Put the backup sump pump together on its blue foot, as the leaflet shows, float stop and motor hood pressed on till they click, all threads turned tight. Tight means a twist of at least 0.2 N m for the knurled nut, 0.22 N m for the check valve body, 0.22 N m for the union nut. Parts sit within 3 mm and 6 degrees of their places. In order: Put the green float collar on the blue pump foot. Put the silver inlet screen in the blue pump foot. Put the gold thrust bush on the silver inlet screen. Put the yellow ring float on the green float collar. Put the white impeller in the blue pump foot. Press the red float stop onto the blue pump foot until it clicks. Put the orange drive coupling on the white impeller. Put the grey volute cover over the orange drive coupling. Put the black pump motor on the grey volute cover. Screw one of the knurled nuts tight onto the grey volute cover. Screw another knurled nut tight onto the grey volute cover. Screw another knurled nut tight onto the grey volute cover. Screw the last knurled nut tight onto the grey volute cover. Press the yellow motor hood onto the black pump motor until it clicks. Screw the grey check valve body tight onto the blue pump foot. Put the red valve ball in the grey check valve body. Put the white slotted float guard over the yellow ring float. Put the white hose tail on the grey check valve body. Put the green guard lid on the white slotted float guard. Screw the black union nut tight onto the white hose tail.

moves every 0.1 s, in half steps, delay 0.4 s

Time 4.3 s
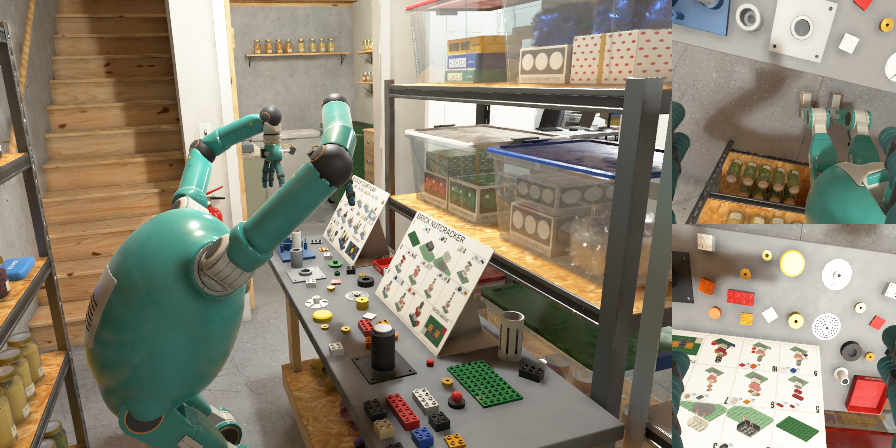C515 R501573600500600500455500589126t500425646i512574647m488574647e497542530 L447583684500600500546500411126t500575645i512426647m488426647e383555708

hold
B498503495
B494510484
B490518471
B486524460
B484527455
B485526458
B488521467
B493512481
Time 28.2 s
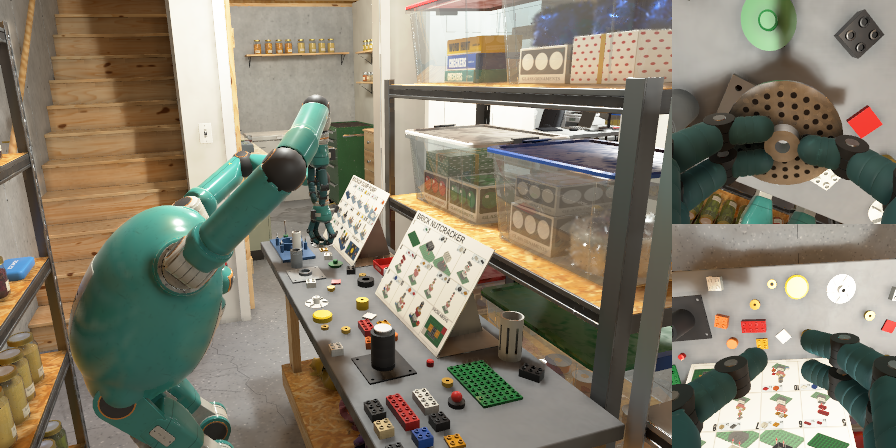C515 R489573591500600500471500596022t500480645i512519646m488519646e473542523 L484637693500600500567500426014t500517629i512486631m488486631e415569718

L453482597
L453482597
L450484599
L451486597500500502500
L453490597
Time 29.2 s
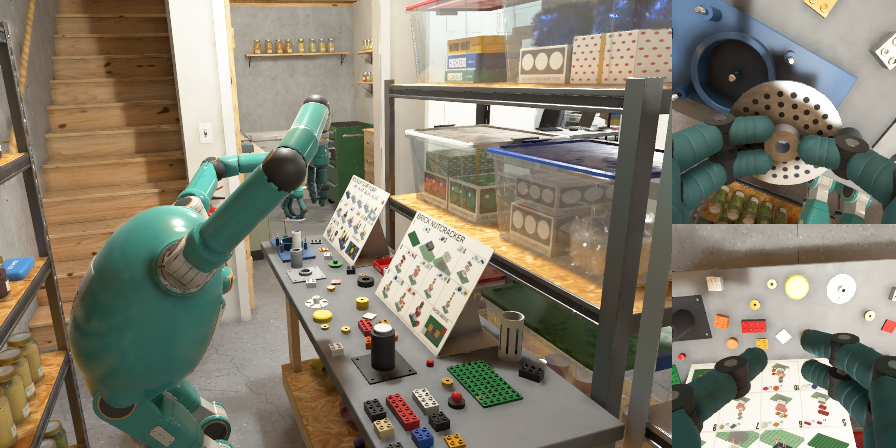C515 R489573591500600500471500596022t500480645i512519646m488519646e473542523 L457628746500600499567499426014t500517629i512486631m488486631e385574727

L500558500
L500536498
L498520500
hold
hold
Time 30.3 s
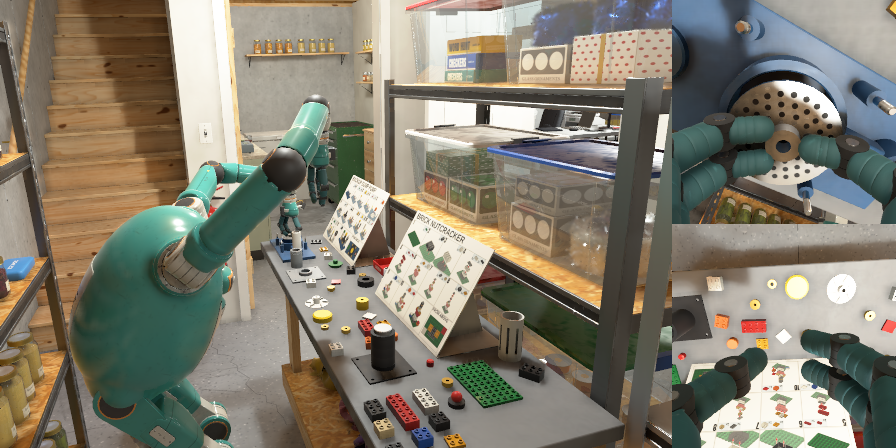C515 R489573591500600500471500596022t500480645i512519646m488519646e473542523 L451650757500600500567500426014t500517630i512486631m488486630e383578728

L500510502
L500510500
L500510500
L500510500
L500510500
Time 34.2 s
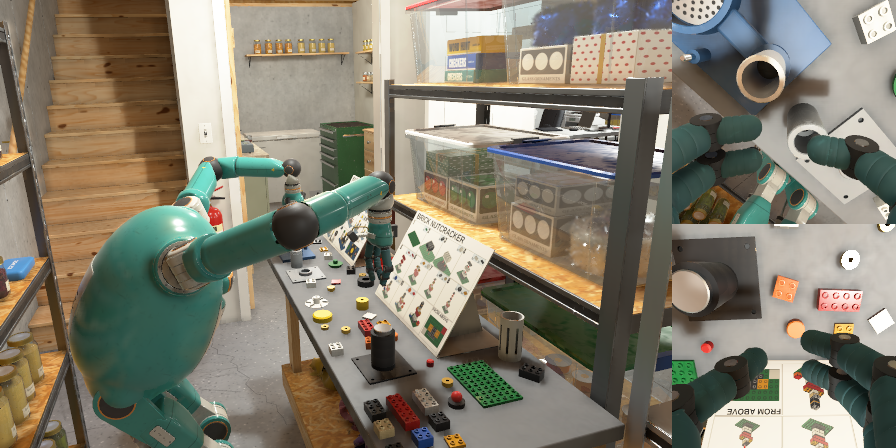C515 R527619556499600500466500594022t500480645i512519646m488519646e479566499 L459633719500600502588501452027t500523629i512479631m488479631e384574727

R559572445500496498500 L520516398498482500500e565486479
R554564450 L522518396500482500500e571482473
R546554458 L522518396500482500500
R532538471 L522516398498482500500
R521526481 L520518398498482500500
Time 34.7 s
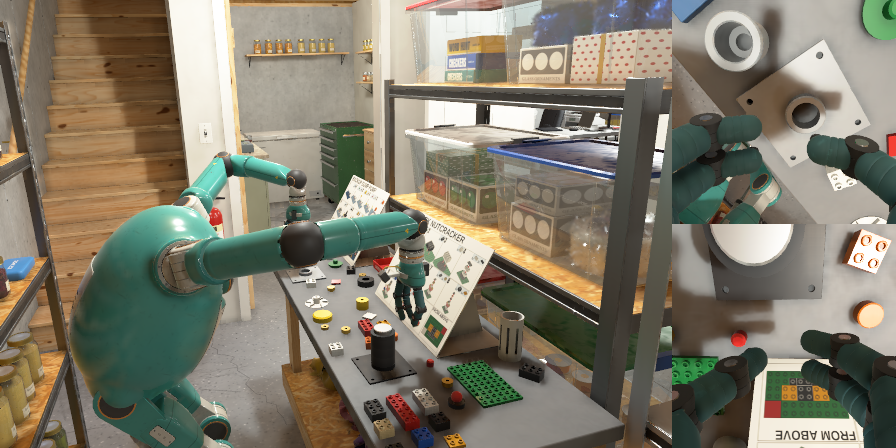C515 R544639540500600500463500593022t500480645i512519646m488519646e482575498 L465638690500600502595500468027t500523629i512479631m488479631e397570724

R511512490 L520516398498482500500e577486447
L522516398498482500500e577488439
L522516396498482500500e574490434
L522516396498482500500
L524514399500482498500
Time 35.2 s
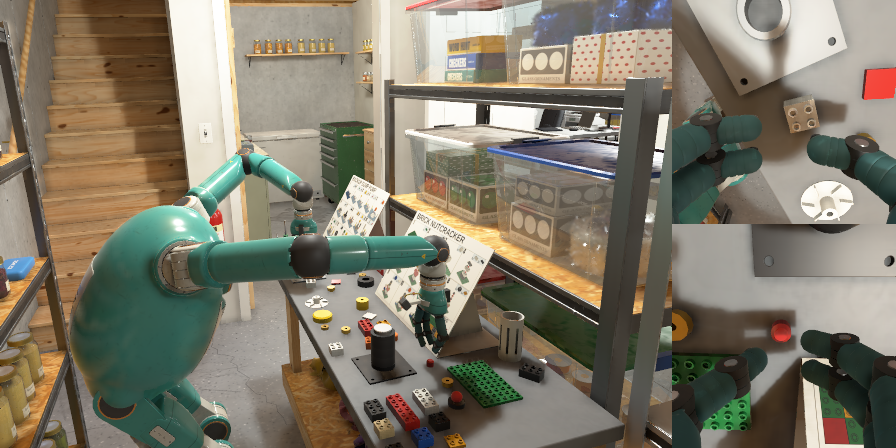C515 R554651531500600500463500593022t500480645i512519646m488519646e486582501 L471643662500600502599501484027t500523629i512479631m488479631e418566715

L522516398500482498500
L522516396498482500500
L522516396498482500500e549502411
L522516398498482500500
L522514398499482498500
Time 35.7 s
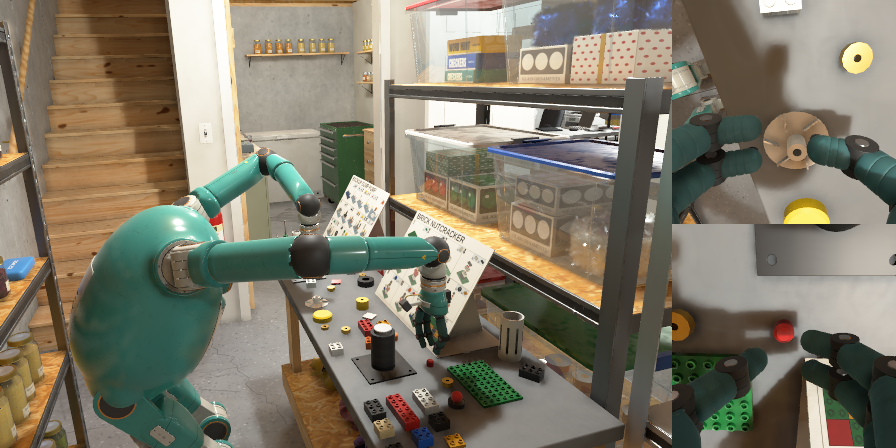C515 R554651531500600500463500593022t500480645i512519646m488519646e486582501 L477647634500600502600500502027t500523629i512479631m488479631e439564696

L522516398499482498500
L522516398500482500500
L519514410500484500500
L517512426499488498500
L514508446499494498500
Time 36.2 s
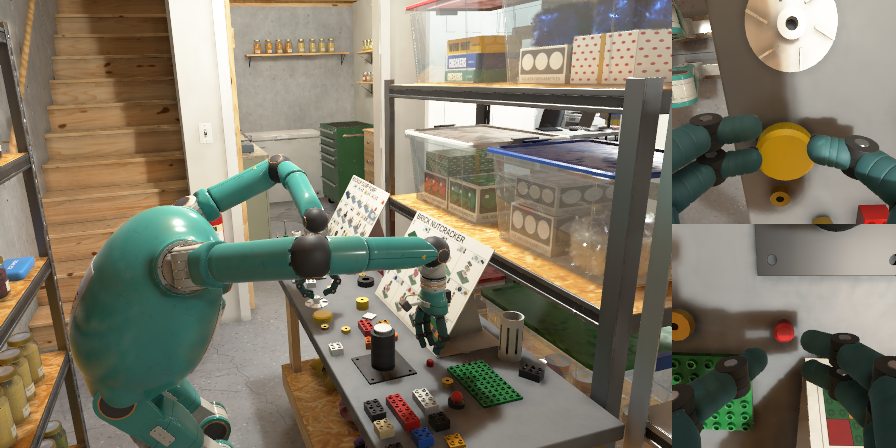C515 R554651531500600500463500593022t500480645i512519646m488519646e486582501 L484651606500600501598500519027t500523629i512479631m488479631e453566671

L507506465
L502502482
L501500494
hold
hold
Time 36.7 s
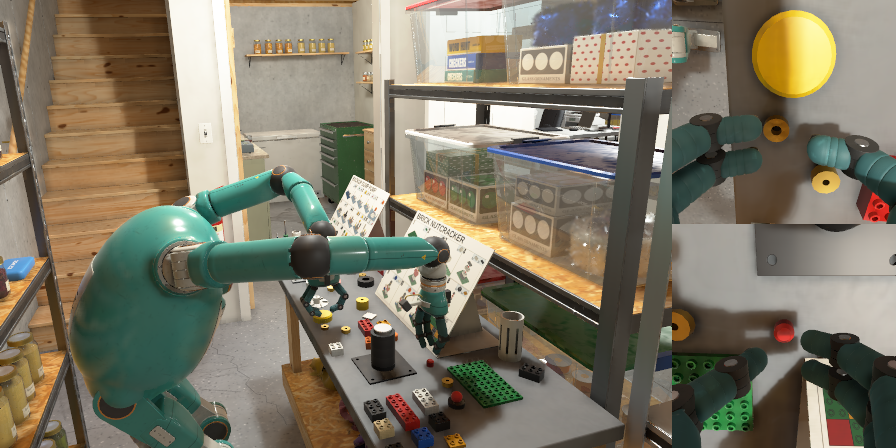C515 R554651531500600500463500593022t500480645i512519646m488519646e486582501 L488655585500600501596500529027t500523629i512479631m488479631e459572650

L499508498
L495516495
L495524497
L498528500
L500528500
L500524500
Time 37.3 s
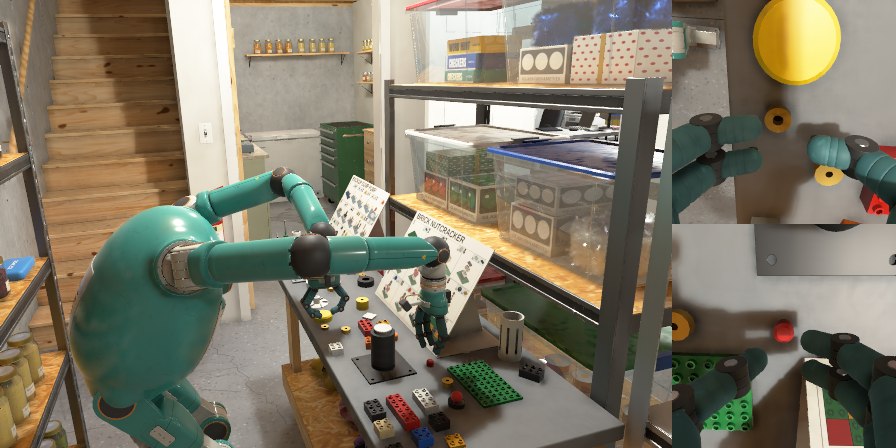C515 R554651531500600500463500593022t500480645i512519646m488519646e486582501 L488655583500600500596500529027t500523629i512479631m488479631e459573648

L500518500
L500512500
hold
hold
L500500500
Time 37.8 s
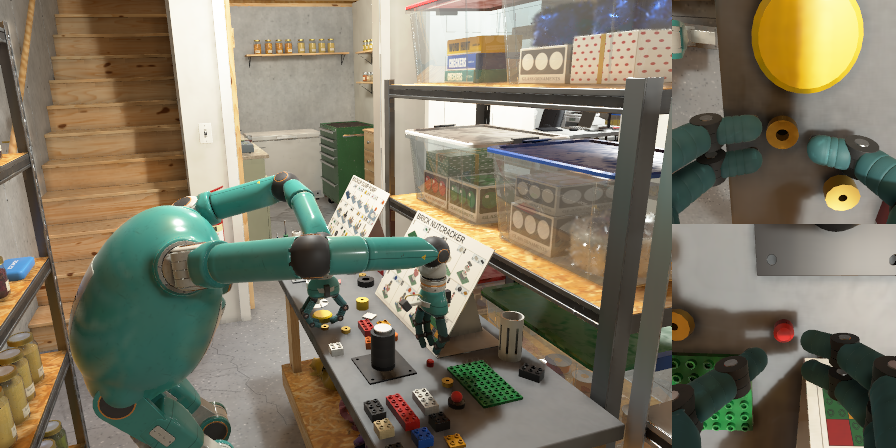C515 R554651531500600500463500593022t500480645i512519646m488519646e486582501 L488662583500600500596500529027t500523629i512479631m488479631e460576647

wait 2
L500502500
hold
L500504500
L500504500
L500506500
L500506500
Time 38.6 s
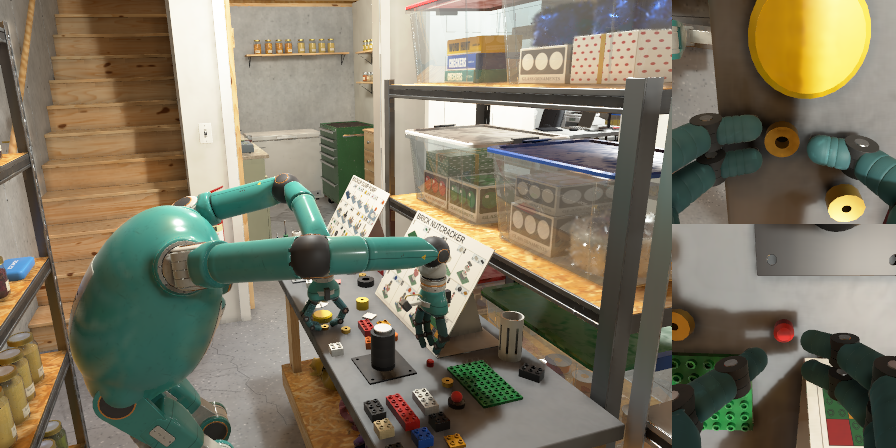C515 R554651531500600500463500593022t500480645i512519646m488519646e486582501 L488664583500600500596500529027t500523629i512479631m488479631e460577647

Li500500499
L500500500m500499500
hold
hold
hold
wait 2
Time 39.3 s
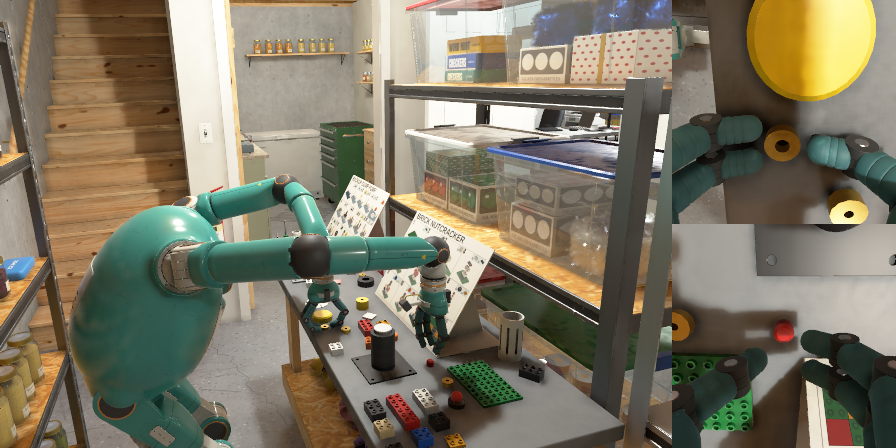C515 R554651531500600500463500593022t500480645i512519646m488519646e486582501 L488665583500600500596500529027t500523629i512479630m488479631e460578646

Lt500495500i500505500m500505500
hold
Lm500505500
Lt500497500i500505500m500505500
Li500505500m500505500
Lt500497500m500505500
Lt500501500i500500499m500500499
Lt500499499i500501499m500501499
L500498500t500498498
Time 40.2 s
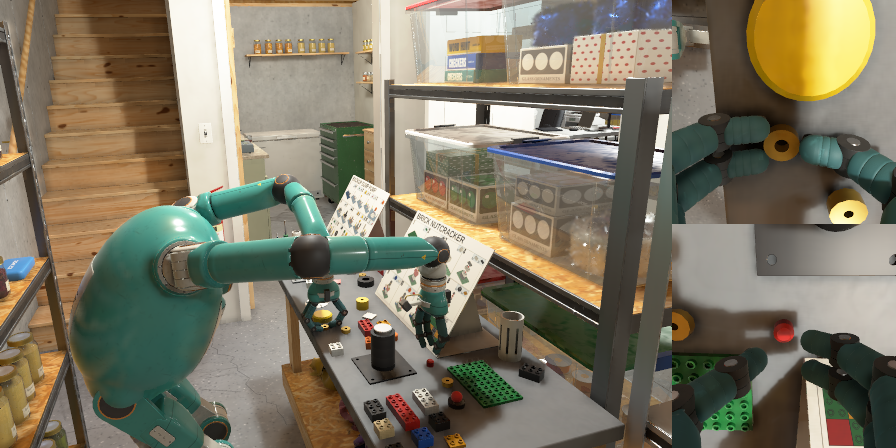C515 R554651531500600500463500593022t500480645i512519646m488519646e486582501 L488665583500600500596500529017t500518629i512484630m488484631e460578646

L500494500t500496498i500503499m500503499
L500488500
L500482500
L500476502
L498470508
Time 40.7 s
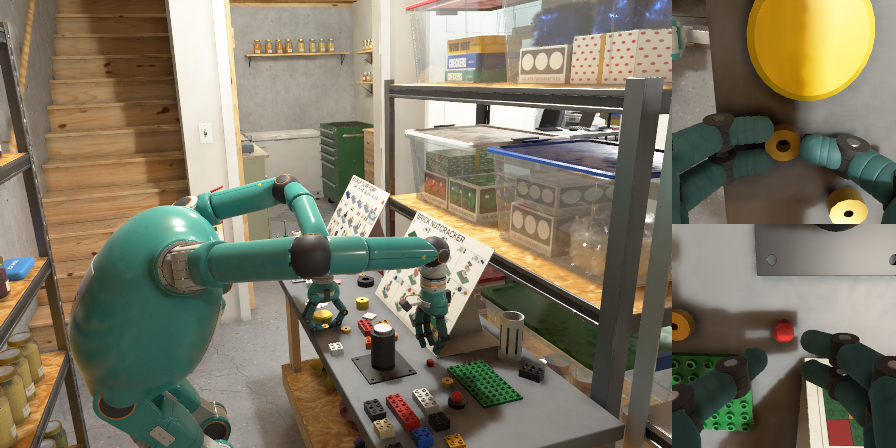C515 R554651531500600500463500593022t500480645i512519646m488519646e486582501 L488665583500600500596500529015t500518629i512486630m488486631e460578646

L496466526
L488464555
L481468582
L479474600
L477478606500500502500
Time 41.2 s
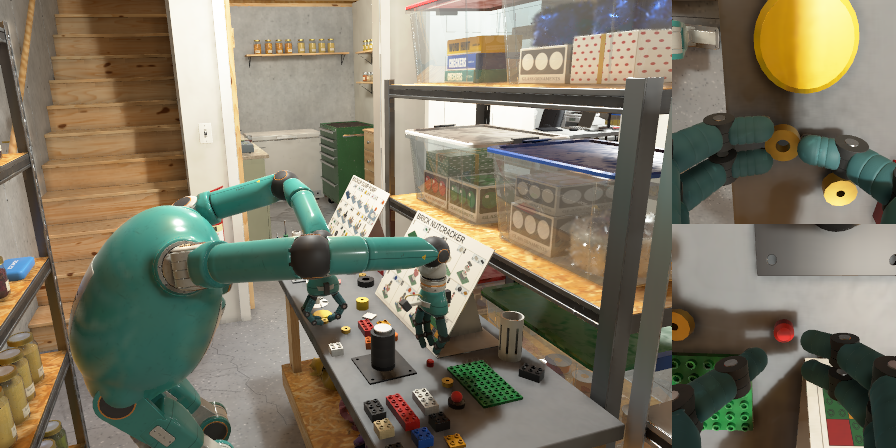C515 R554651531500600500463500593022t500480645i512519646m488519646e486582501 L487659584500600500596500529014t500517629i512486630m488486631e459575648

L477478608
L476480610
L477480608e448480592
L477480608e441482588
L477478608e434488589
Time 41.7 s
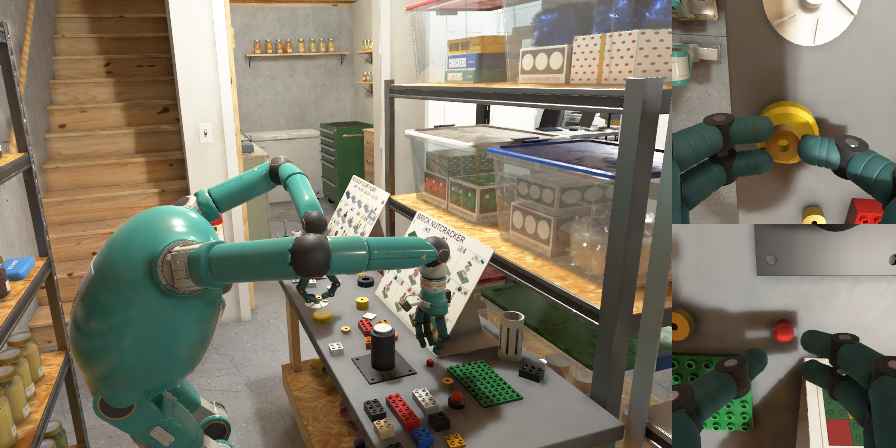C515 R554651531500600500463500593022t500480645i512519646m488519646e486582501 L483651606500600500596500529014t500517629i512486630m488486631e454566670

L477478608e431496584
L477480608e427500578
L477482608e422504573
L477480606e419508566
L477480606e417510559
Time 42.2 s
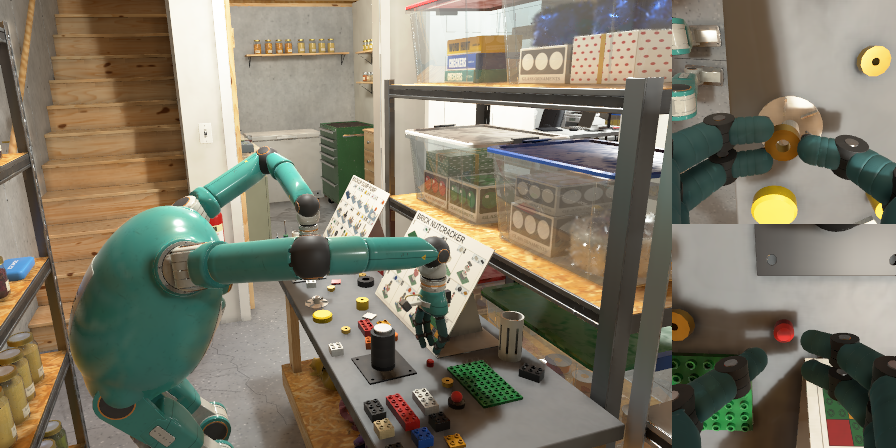C515 R554651531500600500463500593022t500480645i512519646m488519646e486582501 L476645635500600500596500529014t500517629i512486630m488486631e438562696

L477482608e417514551
L478482610e416518547
L479484608e422520538
L481486609e429518529
L481488609e432520524
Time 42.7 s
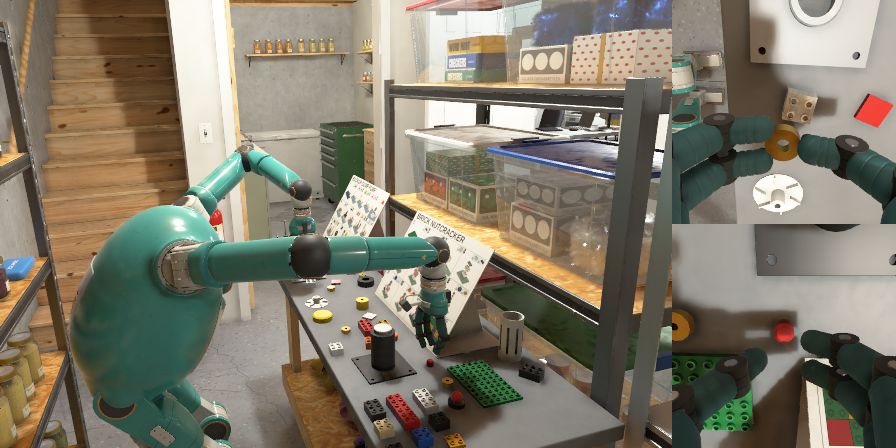C515 R554651531500600500463500593022t500480645i512519646m488519646e486582501 L469640665500600500596500529014t500517629i512486630m488486631e416564715

L481488609e437520519
L479488608e445518515
L478486610
L481486609
L481488609500498500500
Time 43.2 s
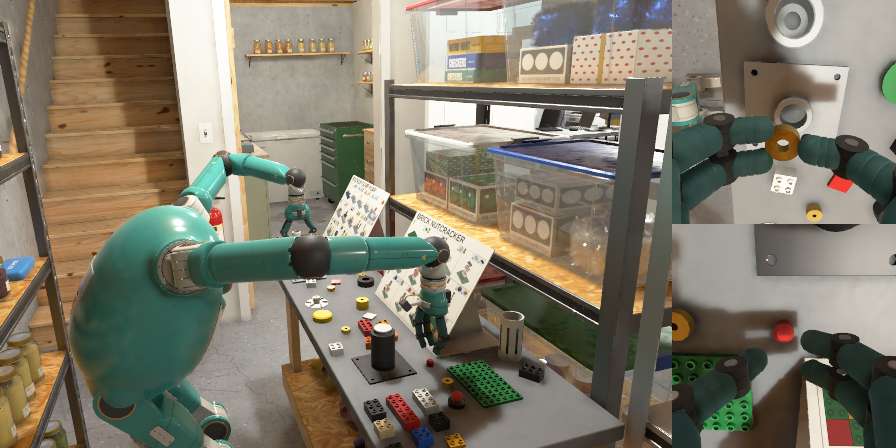C515 R554651531500600500463500593022t500480645i512519646m488519646e486582501 L463636695500600500596500529014t500517629i512486630m488486631e395569724

L480488611
L480488611502500500500
L481490609
L481508600
L484540589
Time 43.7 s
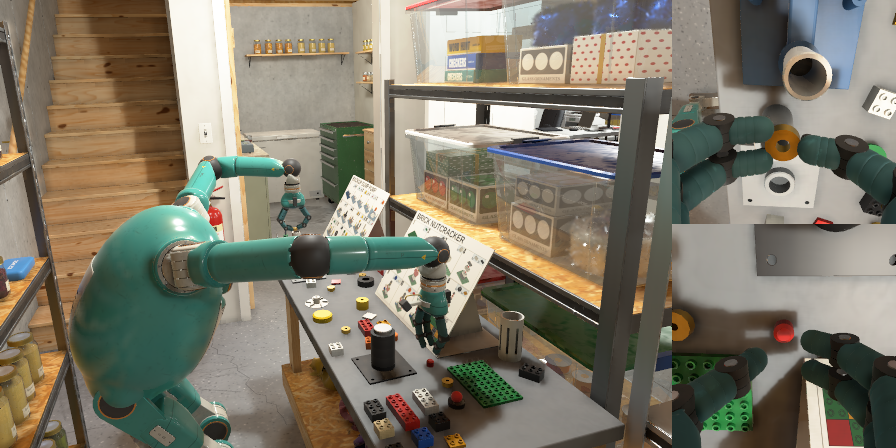C515 R554651531500600500463500593022t500480645i512519646m488519646e486582501 L458632724500600499596500530014t500517629i512486630m488486631e382574727

L487566567
L494576533
L498568510
L500552500e506500500
L500530498t500498499m500504498
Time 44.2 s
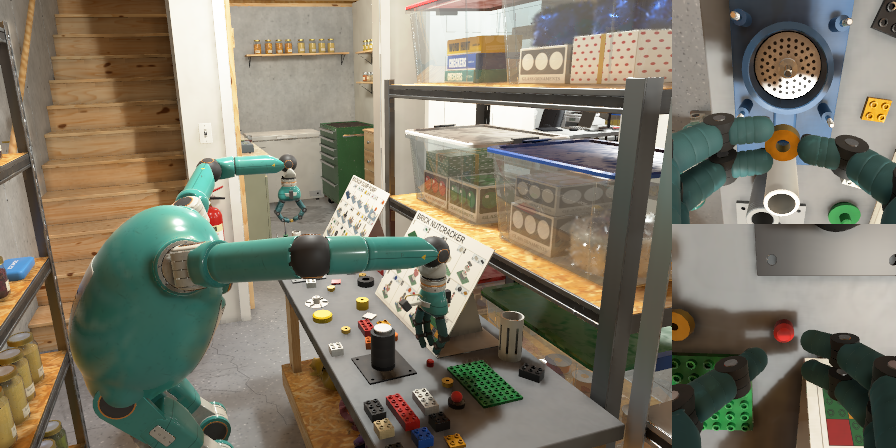C515 R554651531500600500463500593022t500480645i512519646m488519646e486582501 L452634753500600499596500530014t500517629i512486630m488486631e381576728

L502512499
hold
hold
hold
L498500500
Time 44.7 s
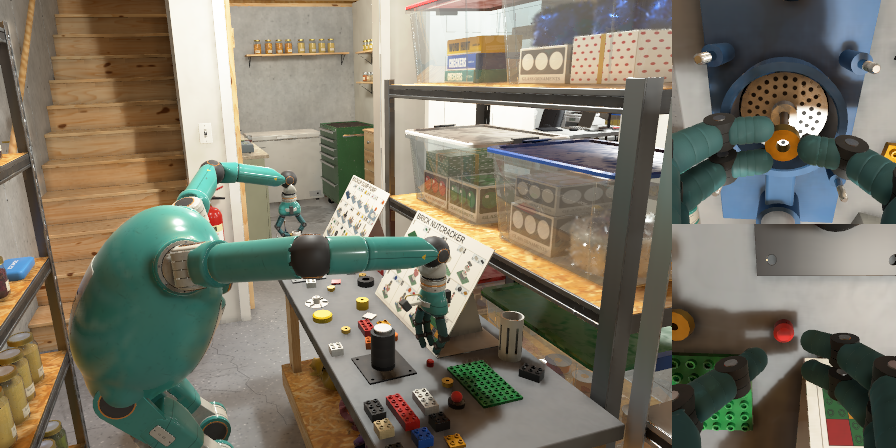C515 R554651531500600500463500593022t500480645i512519646m488519646e486582501 L451650757500600500596500530014t500517629i512486630m488486631e383577728

L498504500504500501500
L500508500
L500510500
L500510500
L500508500
L500508500
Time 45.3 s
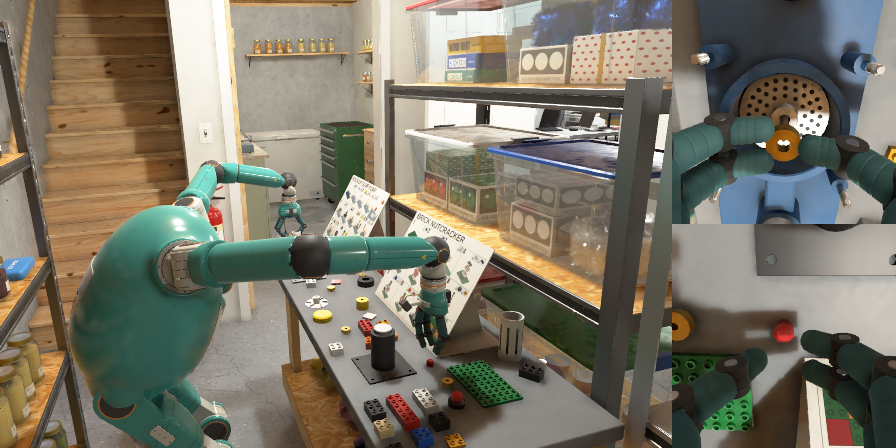C515 R554651531500600500463500593022t500480645i512519646m488519646e486582501 L451651757500600502595500530014t500517629i512486630m488486631e383578728

L500510500
L500510500
L500508500
L498506500
L498504500
